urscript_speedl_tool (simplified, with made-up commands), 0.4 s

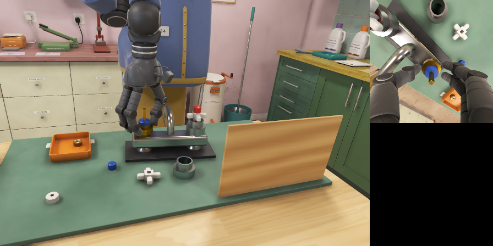R -90 306 663, 0 100 0, -60 0 -80, 51, tips 0 -38 177, 15 36 178, -15 36 178. Base. Camera 410, 3 41 91, 100 -6 0

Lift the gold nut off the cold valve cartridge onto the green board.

speedl(in_tool([0.002, 0.000, 0.004, -0.02, 0.00, 1.79]), a=5)
rq_move(168)
set_thumb([0.000, 0.000, 0.000])
set_index([0.000, 0.000, 0.000])
set_middle([0.000, 0.000, 0.000])
set_base([0.000, 0.000, 0.000])
